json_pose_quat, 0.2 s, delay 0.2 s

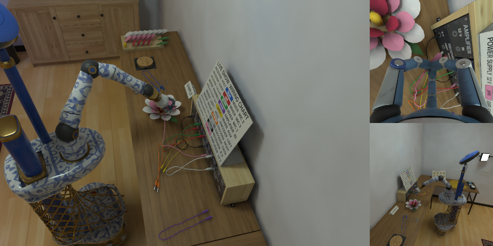R 685 21 180, 61 -6 -79, 29 -91 29, 0, tips 0 -9 133, 6 3 130, -7 6 134. Base. Camera 49 -1073 1430, 38 56 -74, 86 -51 5
{"arm": {"position": [0.685, 0.021, 0.180], "rotation": [0.095, 0.926, 0.188, 0.312], "gripper": 0.000, "thumb": [0.000, -0.009, 0.133], "index": [0.006, 0.003, 0.130], "middle": [-0.007, 0.006, 0.134]}, "base": [0.000, 0.000, 0.000]}

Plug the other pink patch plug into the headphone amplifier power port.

{"arm": {"position": [0.739, 0.022, 0.150], "rotation": [0.133, 0.938, 0.093, 0.305], "thumb": [0.000, 0.002, 0.125], "index": [-0.003, -0.002, 0.123], "middle": [0.008, -0.005, 0.121]}}
